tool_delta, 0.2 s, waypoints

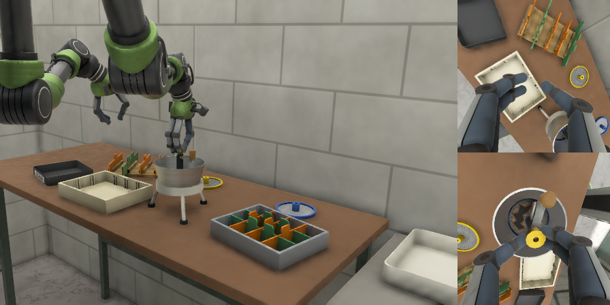R -133 302 1211, -5 99 -14, -44 -15 -88, 19, tips 0 -18 143, 12 18 146, -12 19 146. L -366 243 1364, 7 92 37, 95 -18 26, 22, tips 0 20 145, 12 -19 146, -12 -19 146. Base. Camera 497, 1 25 97, 100 -3 0

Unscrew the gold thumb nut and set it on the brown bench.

R499500499500502479487t500503499i500497499m500497499 L500500500500500500499t500500500i500500500m500500500 B500500500
